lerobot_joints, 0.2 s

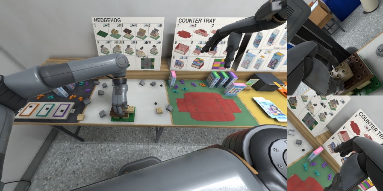R joints 94 135 -73 119 -68 71 -173, 398 -377 306, 0 0 -100, 100 1 0, 96, tips 17 -13 122, 29 106 123, 6 107 125, -18 107 121. L joints 83 41 -74 103 126 -101 -116, 410 28 65, -4 -7 -100, 97 -26 -2, 26, tips 16 -24 123, 25 -66 124, 6 -67 125, -14 -43 56. Torso joints 527. Head -14 51. Camera 122 -19 496, 62 -15 -77, -24 -97 0
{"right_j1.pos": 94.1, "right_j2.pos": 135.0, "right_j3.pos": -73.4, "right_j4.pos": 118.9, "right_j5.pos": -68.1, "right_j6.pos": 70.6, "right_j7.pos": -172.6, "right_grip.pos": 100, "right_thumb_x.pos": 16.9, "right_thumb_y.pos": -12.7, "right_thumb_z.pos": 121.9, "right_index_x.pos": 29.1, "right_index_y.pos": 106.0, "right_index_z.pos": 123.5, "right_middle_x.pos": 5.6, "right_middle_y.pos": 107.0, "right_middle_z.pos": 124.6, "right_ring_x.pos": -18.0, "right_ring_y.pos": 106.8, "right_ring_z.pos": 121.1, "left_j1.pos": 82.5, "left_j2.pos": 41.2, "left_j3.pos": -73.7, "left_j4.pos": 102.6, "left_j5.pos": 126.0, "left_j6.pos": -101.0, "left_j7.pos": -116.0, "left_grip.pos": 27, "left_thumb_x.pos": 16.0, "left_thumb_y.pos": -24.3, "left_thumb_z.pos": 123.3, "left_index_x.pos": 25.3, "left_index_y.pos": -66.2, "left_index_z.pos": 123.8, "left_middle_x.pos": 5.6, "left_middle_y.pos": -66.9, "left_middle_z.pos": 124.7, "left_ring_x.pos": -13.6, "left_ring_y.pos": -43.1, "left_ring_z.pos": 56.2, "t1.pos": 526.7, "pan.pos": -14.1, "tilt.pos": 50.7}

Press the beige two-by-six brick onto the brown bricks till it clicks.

{"right_j1.pos": 94.2, "right_j2.pos": 135.0, "right_j3.pos": -73.3, "right_j4.pos": 118.9, "right_j5.pos": -68.1, "right_j6.pos": 70.7, "right_j7.pos": -172.6, "right_grip.pos": 100, "right_thumb_x.pos": 16.8, "right_thumb_y.pos": -12.7, "right_thumb_z.pos": 121.9, "right_index_x.pos": 29.1, "right_index_y.pos": 105.9, "right_index_z.pos": 123.5, "right_middle_x.pos": 5.6, "right_middle_y.pos": 107.0, "right_middle_z.pos": 124.6, "right_ring_x.pos": -18.0, "right_ring_y.pos": 106.8, "right_ring_z.pos": 121.1, "left_j1.pos": 82.9, "left_j2.pos": 41.6, "left_j3.pos": -74.1, "left_j4.pos": 102.9, "left_j5.pos": 126.5, "left_j6.pos": -100.4, "left_j7.pos": -116.4, "left_grip.pos": 27, "left_thumb_x.pos": 16.1, "left_thumb_y.pos": -22.8, "left_thumb_z.pos": 123.3, "left_index_x.pos": 25.3, "left_index_y.pos": -67.0, "left_index_z.pos": 123.7, "left_middle_x.pos": 5.6, "left_middle_y.pos": -67.6, "left_middle_z.pos": 124.5, "left_ring_x.pos": -13.3, "left_ring_y.pos": -42.3, "left_ring_z.pos": 56.5, "t1.pos": 526.9, "pan.pos": -14.1, "tilt.pos": 50.7}
